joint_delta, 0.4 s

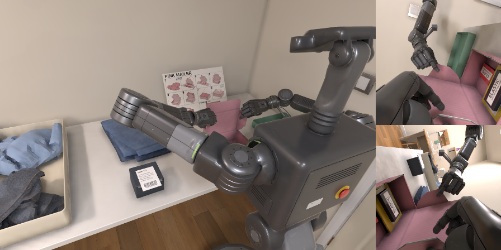R joints 47 59 -50 99 124 -47 -101, 488 -173 175, 52 42 -74, -25 91 34, 16, tips 14 20 124, 16 58 126, 7 43 74, -10 41 65, -21 39 59. L joints 106 37 -131 104 49 15 1, 488 19 174, 53 -42 -74, 24 91 -34, 15, tips 14 -19 125, 16 -55 126, 6 -43 74, -10 -40 66, -21 -39 59. Torso joints 320. Base. Camera -288 495 791, 75 -35 -57, -39 -92 5

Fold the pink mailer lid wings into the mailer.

R493503506499508499489494t501505499i501492499m500500500r500500500l499500500 L499503501502500500498485t504466490i505527485m500500497r500500497l500500498 B500500500
